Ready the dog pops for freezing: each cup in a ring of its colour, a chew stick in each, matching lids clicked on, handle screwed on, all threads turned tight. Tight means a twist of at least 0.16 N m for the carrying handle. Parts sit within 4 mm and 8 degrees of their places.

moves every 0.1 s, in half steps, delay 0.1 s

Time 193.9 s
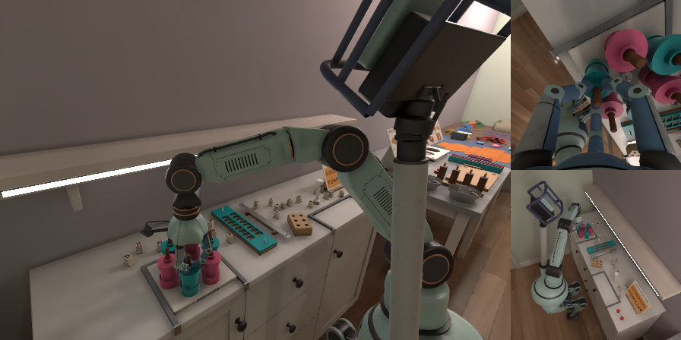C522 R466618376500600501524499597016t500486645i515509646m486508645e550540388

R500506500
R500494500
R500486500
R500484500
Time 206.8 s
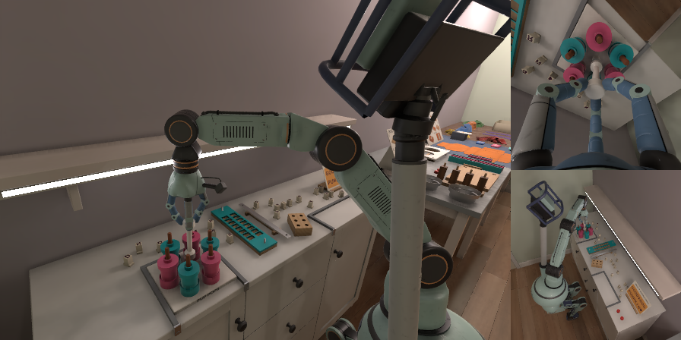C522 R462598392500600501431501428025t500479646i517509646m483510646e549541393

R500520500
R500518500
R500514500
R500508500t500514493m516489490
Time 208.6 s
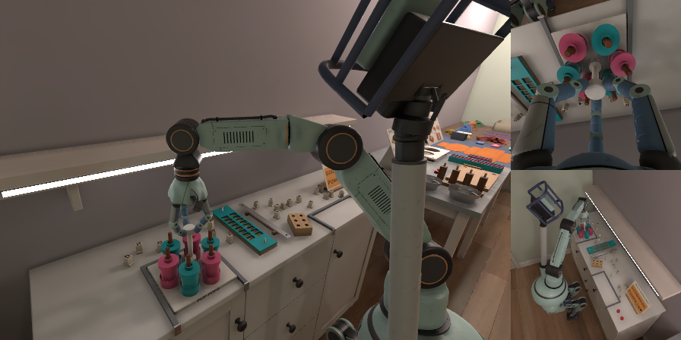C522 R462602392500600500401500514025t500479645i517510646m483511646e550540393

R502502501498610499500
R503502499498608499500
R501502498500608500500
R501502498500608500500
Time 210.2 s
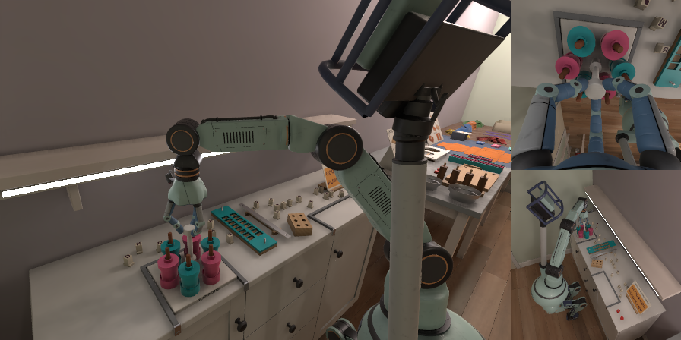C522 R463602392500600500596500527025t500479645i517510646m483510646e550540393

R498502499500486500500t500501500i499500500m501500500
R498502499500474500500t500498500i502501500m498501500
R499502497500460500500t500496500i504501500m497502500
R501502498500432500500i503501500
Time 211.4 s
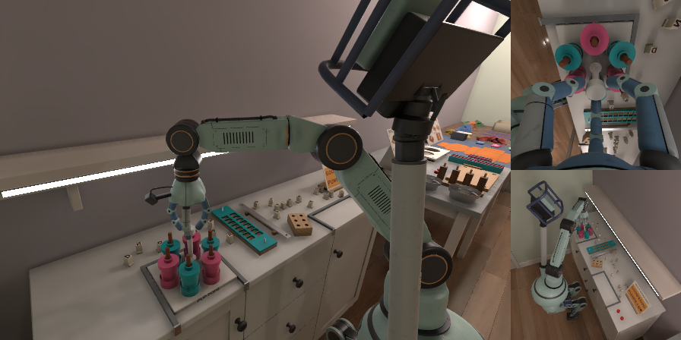C522 R462602392500600500476500597038t500473646i523513646m477514647e550540393

R500500500500394500500
R500500500500396500500
R500500500502394501500
R500500500502394501500
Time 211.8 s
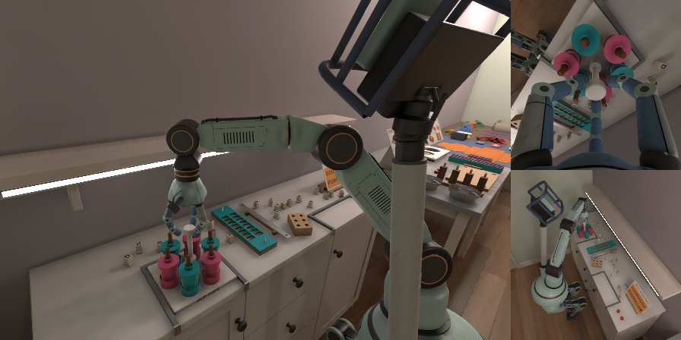C522 R462603392500600500414500551040t500473646i524514647m476514647e550540393

R500500500503392499500
R500500500501394498500
R500500500500396500500
R500502500500396500500
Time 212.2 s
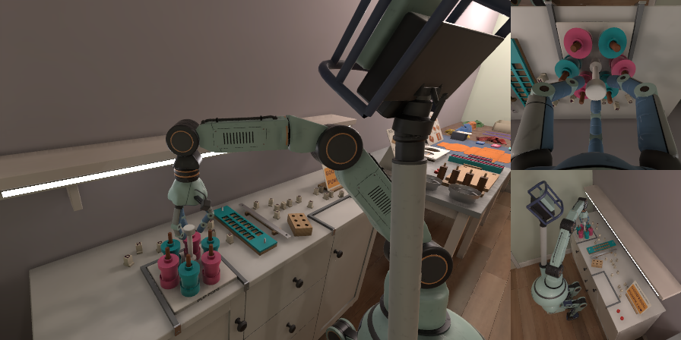C522 R462603392500600500404500473040t500473646i524514647m476514647e550540393

R500500500502396501500
R500500500502392501500
R500500500502392501500
R500500500500394500500
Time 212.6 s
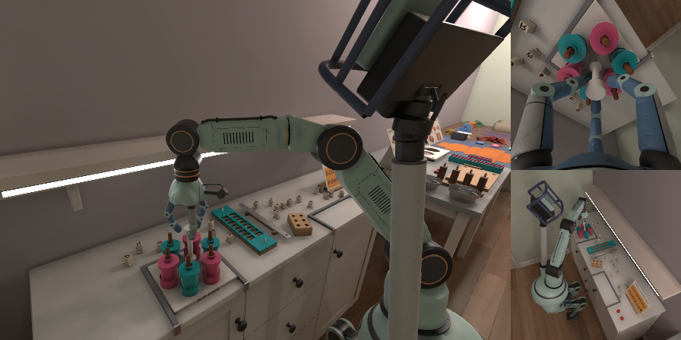C522 R462603392500600500452500412040t500473646i524514647m476514647e550540393

R500500500500396500500
R500502500502396501500
R500500500502394501500
R500500500502394501500
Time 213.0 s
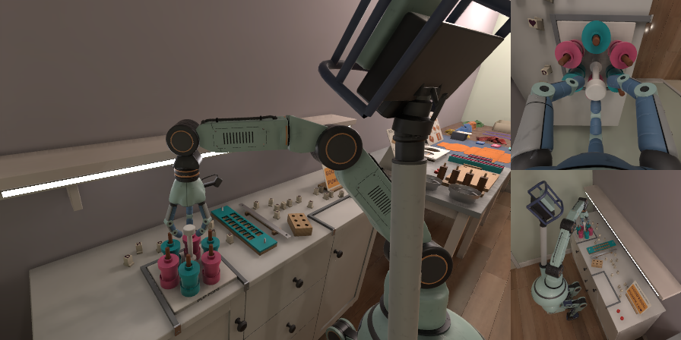C522 R462603392500600500529500404040t500473646i524514647m476514647e550540393

R500500500502396501500
R500500500502394501500
R500500500500400500500
R500500500500438500500
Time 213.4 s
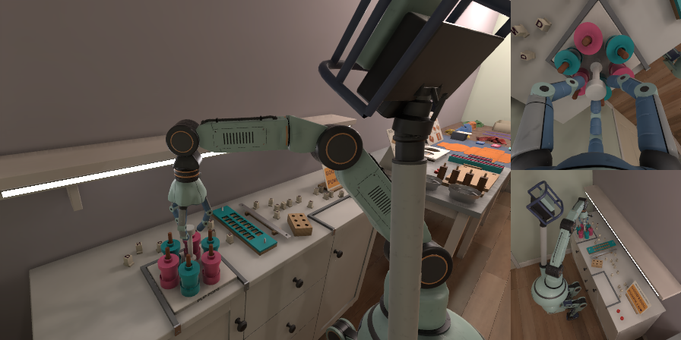C522 R462603392500600500589500454040t500473646i524514647m476514647e550540393

hold
hold
hold
R500500500500504500500t500505500i495497500m505497500
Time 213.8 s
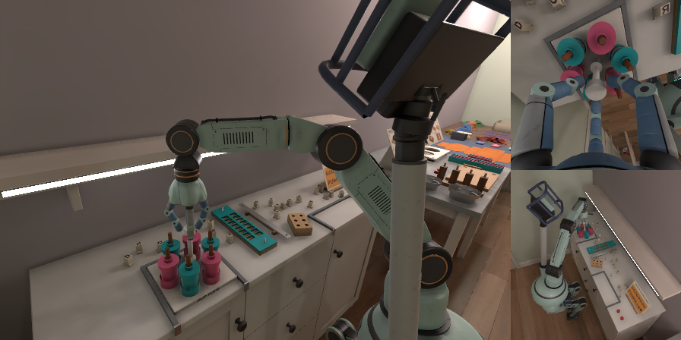C522 R462603392500600500598500480040t500473646i524514647m476514647e550540393

R500500500500510500500
R500500500500516500500t500505500i495497500
R500500500500520500500t500505500i494497500m505497500
R500500500500534500500t500505500i494497499m505497500
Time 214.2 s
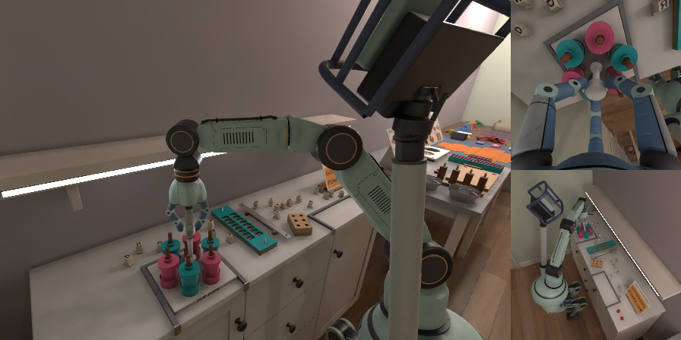C522 R462603392500600500596500473030t500477646i520511647m480512647e550540393

R500500500500550500500t500501500i497499499m502499499
R500502500498574499500t500506497i490495495m508495495
R500502500498592499500t500512494i483491491m515490491
R500500500500600500500t500515492i479489488m519488489
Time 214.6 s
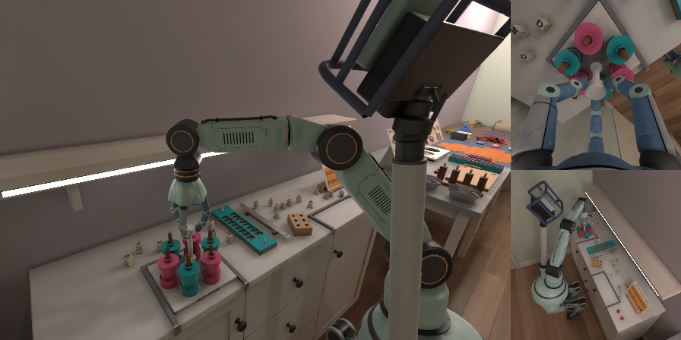C522 R462603392500600500579500439027t500478647i519510647m482511647e550540393

R500500500500602500500
R500500500498604499500i480490489
R500498500498602499500t500514494
R500498500498606499500
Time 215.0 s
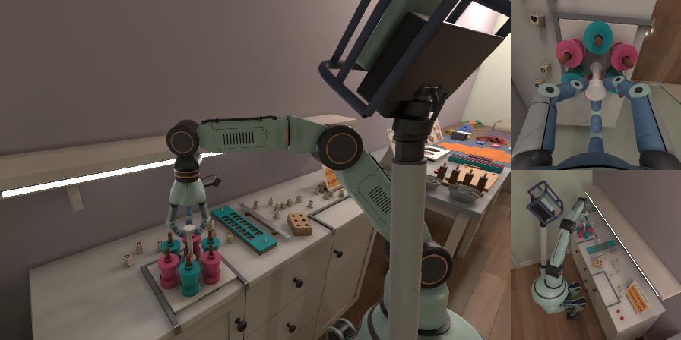C522 R462603392500600500515500401025t500480646i518509647m482511646e550540393

R500500500500604500500
R500500500500604500500
R500498500498604499500
R500498500498602499500
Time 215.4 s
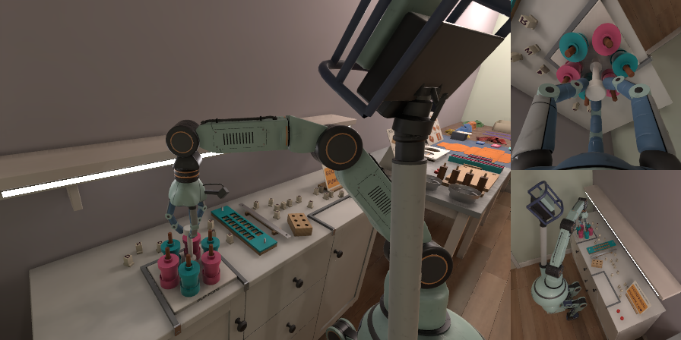C522 R462603392500600500440500420025t500480646i518510647m482511646e550540393

R500498500500604500500
R500498500500604500500
R500498500497604501500
R500498500497604501500
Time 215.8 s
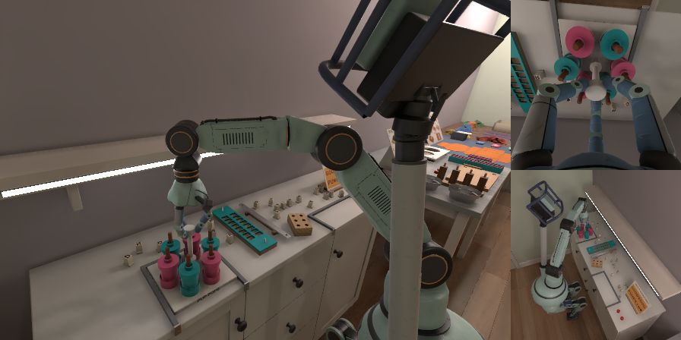C522 R462603392500600500401500485025t500479646i518510647m482511646e549540393

R500498500500602500500
R500498500500604500500m517488490
R500498500498604499500
R500498500498604499500
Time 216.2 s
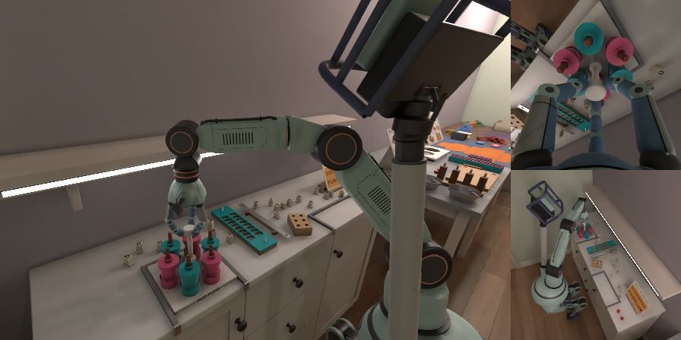C522 R462603392500600500419500559025t500479646i518510647m482511646e550540393

R500498500500602500500
R502498501499604502500
R502498501499604502500
R500498500500604500500
